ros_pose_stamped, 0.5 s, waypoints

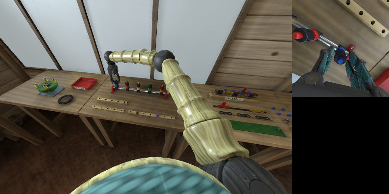R 981 -73 116, 0 0 -100, 28 96 0, 44. Head -22 43. Camera 127 -32 666, 67 -28 -69, -38 -93 0
pose: {position: {x: 0.9809, y: -0.0727, z: 0.1160}, orientation: {x: -0.142, y: -0.990, z: -0.002, w: 0.000}}
gripper: {position: 0.0443}
head: {pan: -0.389, tilt: 0.755}

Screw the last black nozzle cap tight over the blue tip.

pose: {position: {x: 0.9809, y: -0.0732, z: 0.1164}, orientation: {x: -0.535, y: -0.845, z: -0.003, w: 0.000}}
gripper: {position: 0.0244}
head: {pan: -0.383, tilt: 0.753}
